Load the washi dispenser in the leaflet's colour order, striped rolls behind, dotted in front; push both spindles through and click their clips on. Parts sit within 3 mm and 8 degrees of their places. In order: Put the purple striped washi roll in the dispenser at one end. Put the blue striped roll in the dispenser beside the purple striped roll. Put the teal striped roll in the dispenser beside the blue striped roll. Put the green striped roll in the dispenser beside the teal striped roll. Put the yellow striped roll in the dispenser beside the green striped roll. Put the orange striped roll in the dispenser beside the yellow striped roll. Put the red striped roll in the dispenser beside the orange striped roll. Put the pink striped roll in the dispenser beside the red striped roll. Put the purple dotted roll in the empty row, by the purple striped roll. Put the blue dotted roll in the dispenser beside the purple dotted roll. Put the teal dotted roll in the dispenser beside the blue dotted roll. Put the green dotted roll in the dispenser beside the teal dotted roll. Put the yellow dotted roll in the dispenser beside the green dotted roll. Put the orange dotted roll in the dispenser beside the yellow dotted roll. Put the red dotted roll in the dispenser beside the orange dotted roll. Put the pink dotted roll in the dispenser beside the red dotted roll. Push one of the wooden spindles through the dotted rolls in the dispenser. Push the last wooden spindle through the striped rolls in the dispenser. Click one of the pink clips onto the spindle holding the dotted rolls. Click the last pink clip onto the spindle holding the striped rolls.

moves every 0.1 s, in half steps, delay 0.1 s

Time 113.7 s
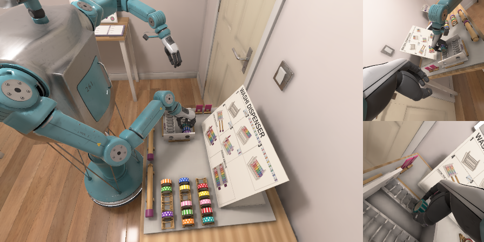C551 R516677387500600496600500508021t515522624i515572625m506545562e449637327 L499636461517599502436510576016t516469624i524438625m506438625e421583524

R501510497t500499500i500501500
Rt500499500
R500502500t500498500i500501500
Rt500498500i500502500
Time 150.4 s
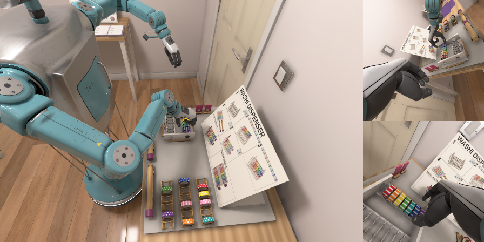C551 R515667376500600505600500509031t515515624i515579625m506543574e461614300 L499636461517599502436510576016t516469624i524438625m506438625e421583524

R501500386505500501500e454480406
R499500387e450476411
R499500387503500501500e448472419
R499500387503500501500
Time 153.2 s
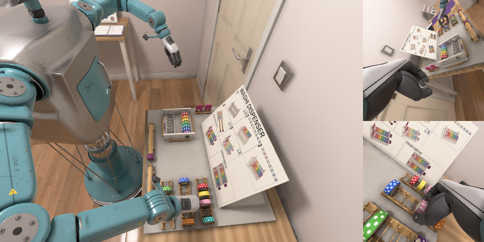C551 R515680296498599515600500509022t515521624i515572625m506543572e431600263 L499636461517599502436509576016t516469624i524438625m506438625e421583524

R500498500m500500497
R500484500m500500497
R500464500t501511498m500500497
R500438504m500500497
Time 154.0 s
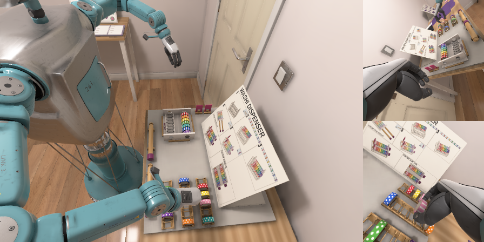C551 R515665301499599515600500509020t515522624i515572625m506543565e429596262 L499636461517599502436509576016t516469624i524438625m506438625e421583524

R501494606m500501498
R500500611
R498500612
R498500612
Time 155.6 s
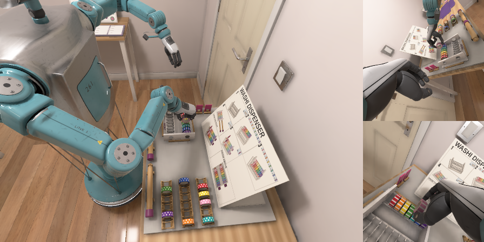C551 R515663391499599514600500509021t515522624i515572625m506544563e466614313 L499636461517599502436509576016t516469624i524438625m506438625e421583524

R499508582e507504579
R497512555
R498512532
R501508513
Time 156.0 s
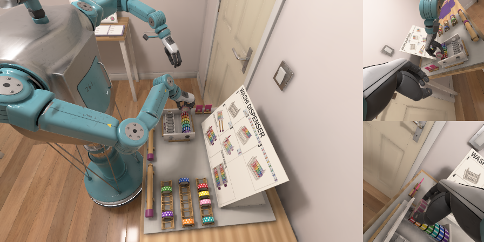C551 R514665409498599514600500509021t515522624i515572625m506544563e468615329 L499636461517599502436509576016t516469624i523438625m506438625e421583524

hold
hold
R499500498
R499502498
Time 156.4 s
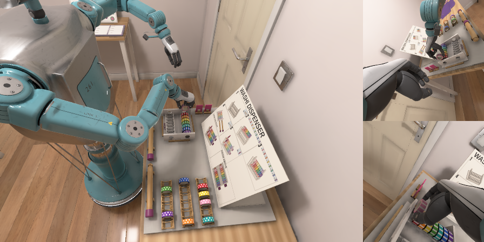C551 R515666410499599514600500509021t515522624i515572625m506544563e468616331 L499636461517599502436509576016t516469624i524438625m506438625e421583524

R497514499
R497530499
R498536501498500501500
R499534503
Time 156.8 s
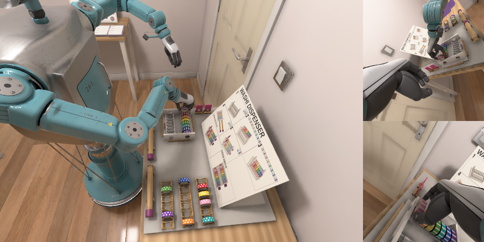C551 R514671410498599514600500509021t515522624i515572625m506544563e466618332 L499636461517599502436509576016t516469624i524438625m506438625e421583524

R499528503
R500522504
R500516504
R498516501t500508499i501491499m500501500
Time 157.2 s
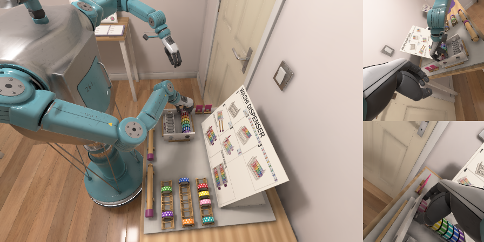C551 R514676411498599513600501509021t515522624i515572625m506544563e465620333 L499636461517599502436509576016t516469624i524438625m506438625e421583524

R499514498502500499500t500503500i500497500m500501500
R501510497504500500500t500499500i500501500m500499500
Rt500499500i500501500m500499500
Rt500499500i500502500
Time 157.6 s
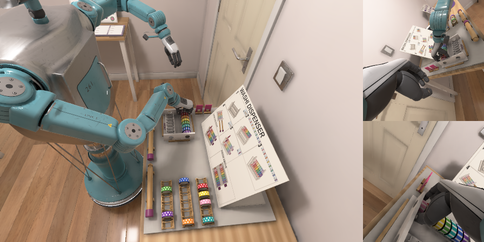C551 R514678411498599515600500509024t515520624i515574625m506544563e464621333 L499636461517599502436509576016t516469624i524438625m506438625e421583524

R500500500t500498500i500502500
Rt500496500i500504500m500500502
Rt500495500m500500506
Rt500497500m500500507
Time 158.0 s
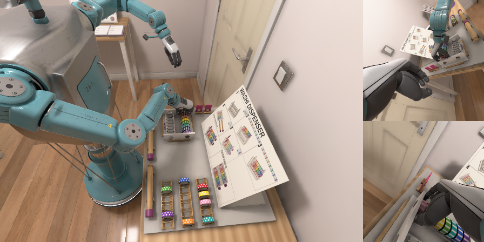C551 R514678411498599515600500509029t515516624i515577625m506544565e464621333 L499636461517599502436509576016t516469624i523438625m506438625e421583524

R500498500i500501500m500500506
R500484493m500500505
R502468483i500501500m500500504e510482478
R499452463
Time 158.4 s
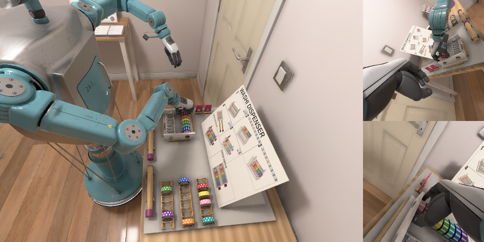C551 R514675409499599515600500509031t515515624i515578625m506544573e465620330 L499636461517599502436510576016t516469624i524438625m506438625e421583524

R497446444498500501500
R493462416496500500500m500500501
R487484399493500500500e491488406
R483498387493500500500e483488399
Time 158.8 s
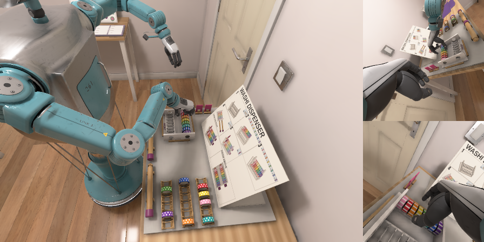C551 R513667393499599513600500509031t515515624i515579625m506544574e465616314 L499636461517599502436510576016t516469624i524438625m506438625e421583524

R483500387494500501500e474486400
R483500387494500501500e466484402
R483500387493500500500e459480406
R482502386493500500500e454478409
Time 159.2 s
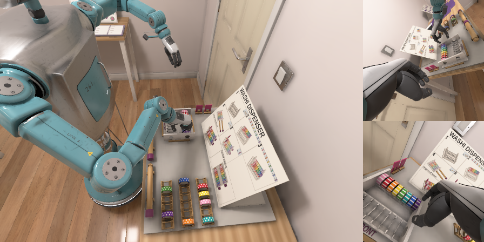C551 R509667372500600509600500509031t515515624i515579625m506544574e461614299 L499636461517599502436510576016t516469624i524438625m506438625e421583524

R483502387494500501500e450474414
R483502387494500501500e445470418
R483500387494500501500e441466423
R482500386493500500500e438464430
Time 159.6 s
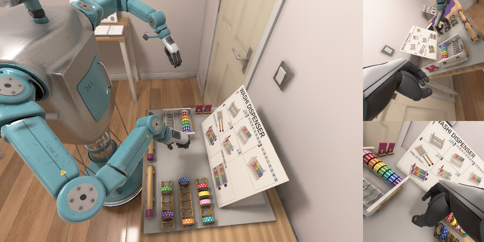C551 R505667345500600504600500509031t515515624i515579625m506544574e447607276 L499636461517599502436510576016t516469624i524438625m506438625e421583524

R485500386493500500500e435462436
R483500387493500500500e433460444
R483500387494500501500e434456450
R483500387494500501500
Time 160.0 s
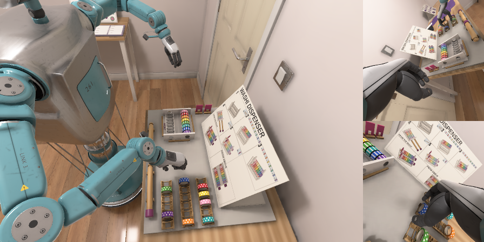C551 R501667320500600499600500509031t515515624i515579625m506544574e432598264 L499636461517598502436510576016t516469624i524438625m506438625e421583524

R485500386493500500500
R483500387493500500500
R483502392495500499500
R486514409496500500500
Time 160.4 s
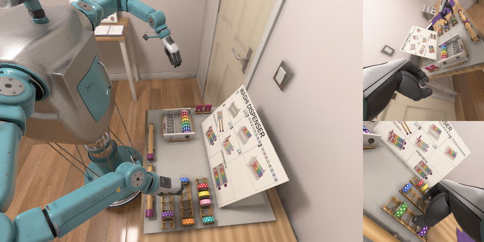C551 R498667299501600495600500509031t515515624i515579625m506544574e422592258 L499636461517599502436510576016t516469624i524438625m506438625e421583524

R488528433496500500500
R494532462
R498528485
R499518498
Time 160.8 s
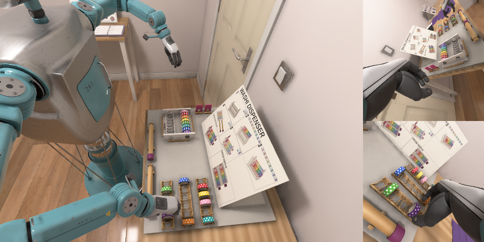C551 R496673287501600493600500509031t515515624i515579625m506544574e416590256 L499636461517599502436509576016t516469624i524438625m506438625e421583524

R500506500
hold
hold
R503512501
R503524501
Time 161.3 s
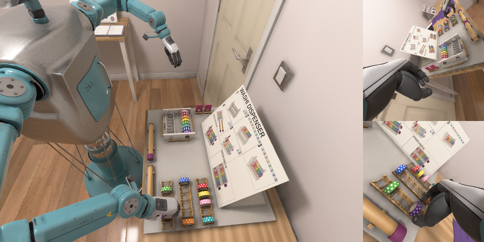C551 R496674287501600493600500509031t515515624i515579625m506544574e417591257 L499636461517599502436509576016t516469624i524438625m506438625e421583524

R502528499
R500524500500502500500t500503500i500497500
R500518500t500509500i500491500
R500512500t500502500i500498500
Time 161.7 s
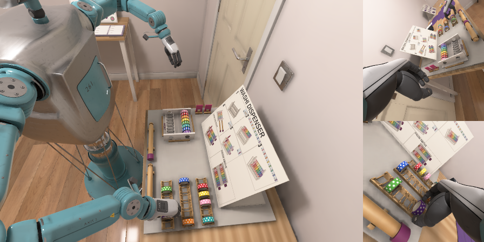C551 R497679287500600493600500508029t515516624i515577625m506544574e418593257 L499636461517599502436509576016t516469624i524438625m506438625e421583524

Rt501506499i501494499m500500499
Rt501510498i501490498m500500497
Rt501514498i501487498
Ri501488498m500500497
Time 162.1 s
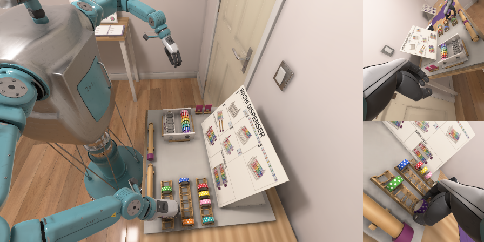C551 R497680287501600493600500508022t515521624i515573625m506544573e419594258 L499636461517599502436509576016t516469624i523438625m506438625e421583524

R500496500i502488498m500500497
R500482500i502487497m500500497
R500462500m500500497
R500436504t501512497m500500497
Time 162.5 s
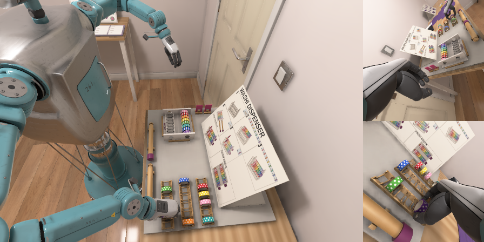C551 R497678287501600493600500508021t515522624i516572625m506544569e417592257 L499636461517599502436509576016t516469624i523438625m506438625e421583524

R500422516
R501438546t501513497m500500497
R502464575
R500486599e545520513
